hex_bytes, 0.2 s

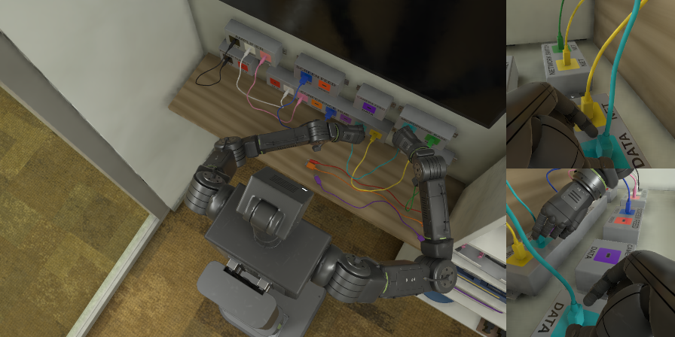R 383 1349 579, 41 67 62, -84 1 54, 13, tips 15 21 104, 13 57 105, 6 37 56, -8 35 50, -18 34 45. L 259 1503 669, 39 66 64, -87 2 50, 13, tips 13 -21 105, 13 -58 106, 6 -37 56, -9 -35 48, -19 -34 44. Base. Camera 2504, -7 94 34, 100 7 0

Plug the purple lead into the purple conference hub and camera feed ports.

9247466828BC6E38B6D258008008007F37F97FE7F38048278017F583180B7EE81D8368597387BE7B680ED648008008007F380D8008008038238018068247FF7FC80D7FC7FF7FE
